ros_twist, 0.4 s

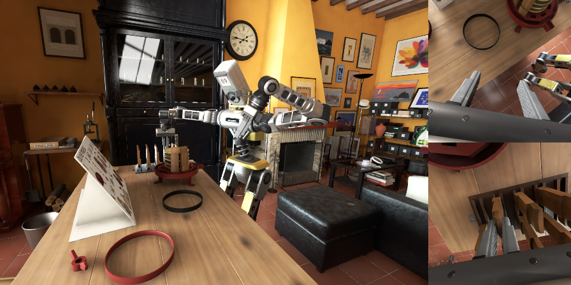R 432 -261 142, 0 0 -100, 94 -33 0, 10. L 404 332 306, 20 -43 -88, -91 -42 0, 62. Base. Camera 998 864 425, -64 -74 -20, -76 65 2

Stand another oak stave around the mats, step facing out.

right_twist: {linear: {x: -0.010, y: 0.031, z: 0.117}, angular: {x: 0.00, y: 0.01, z: -0.06}}
right_gripper: {position: 0.000}
left_twist: {linear: {x: 0.000, y: 0.000, z: 0.000}, angular: {x: 0.00, y: 0.00, z: 0.00}}
left_gripper: {position: 0.062}
cmd_vel: {linear: {x: 0.000, y: 0.000}, angular: {z: 0.000}}
